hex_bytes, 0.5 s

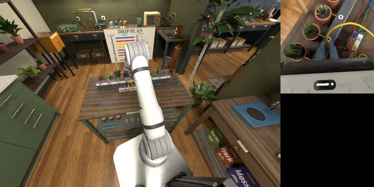R 5 611 773, 48 77 43, 67 0 -74, 11. Base. Head -26 49. Camera 719, 0 75 66, 100 0 0

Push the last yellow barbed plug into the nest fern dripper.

86382185B800800800FEF800800800800800
